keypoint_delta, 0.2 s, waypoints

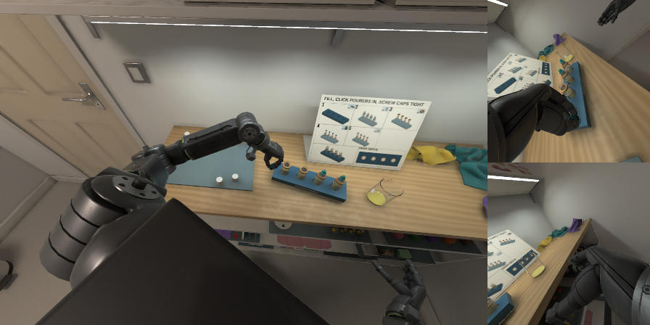R 431 555 57, 2 34 94, 100 1 -2, 81, tips 13 -10 103, 18 89 104, 4 90 105, -11 90 102, -24 88 86. L 106 494 369, -1 100 0, -100 -1 -4, 5, tips 13 -30 105, 20 -46 105, 5 -48 105, -8 -35 49, -18 -35 44. Base. Head 36 52. Camera 1473, 0 79 61, 100 0 0

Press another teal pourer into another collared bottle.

R500500500500500500500500500t500500500m500500500l500500500 L571489505506500500497499500t500492497i500502499m500505497r500500500l500500500 B500500500
